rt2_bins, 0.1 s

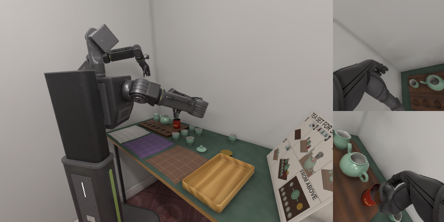R 524 -260 131, 0 -1 -100, 98 -18 0, 38, tips 13 12 104, 21 65 105, 5 62 105, -8 36 47, -18 35 43. L 568 -18 439, 0 0 -100, -100 0 0, 81, tips 13 10 103, 18 -89 104, 3 -90 105, -11 -90 102, -24 -88 86. Base. Camera -581 -550 483, 91 31 -27, 30 -95 -6

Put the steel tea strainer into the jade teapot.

0 138 142 128 129 128 130 182 128 128 128 128 128 128 128 128 128 128 128 128 128 128 128 128 128 128 128 128 128 0 128 128 128 128 128 128 128 128 128 128 128 128 128 128 128 128 128 128
